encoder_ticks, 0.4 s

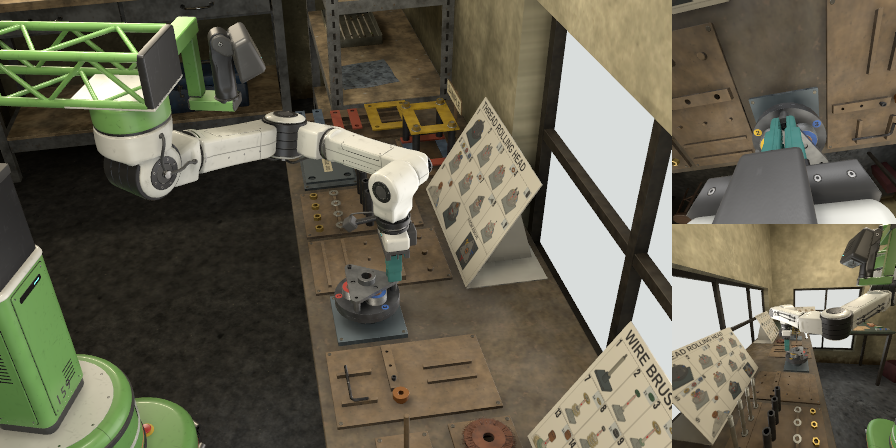R joints -64 75 88 96 -75 -94 -50, 788 108 920, 0 0 -100, 31 -95 0, 9. Torso joints 428. Base. Camera 944 -1156 1962, -17 80 -58, 98 18 -5
1322,2898,3047,3143,1195,983,1483,9,428,0,0,2048

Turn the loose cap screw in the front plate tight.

1321,2902,3052,3146,1191,987,1557,0,428,0,0,2048
